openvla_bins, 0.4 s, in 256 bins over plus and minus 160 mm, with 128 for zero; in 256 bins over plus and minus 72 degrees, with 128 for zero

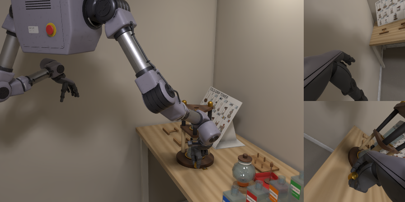R 207 291 1322, 1 96 27, -17 -26 95, 18, tips 15 31 124, 22 64 125, 5 65 125, -12 42 56, -27 39 52. L -466 -20 1614, 2 96 27, -47 25 -85, 96, tips 15 12 123, 26 -105 124, 5 -106 125, -16 -106 122, -40 -102 103. Base. Camera 706, -1 -96 -27

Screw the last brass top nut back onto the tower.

138 64 111 128 100 122 10 128 128 128 128 128 128 128 128 128 128 128 128 128 128 128 128 128 128 128 128 128 255 128 128 128 128 128 128 128 128 128 128 128 128 128 128 128 128 128 128
